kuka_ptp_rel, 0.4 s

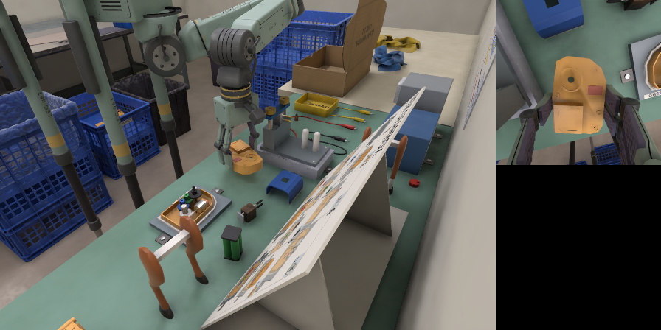R joints -32 107 83 134 73 83 -64, 492 -205 57, 0 0 -100, -62 -78 0, 68. Torso joints 609. Base. Camera 675 -786 461, -22 78 -58, 97 25 -3

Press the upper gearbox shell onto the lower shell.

PTP_REL {A1 2.76, A2 0.97, A3 -5.75, A4 -2.62, A5 -4.42, A6 4.11, A7 -16.37}
GRIP(67.0)
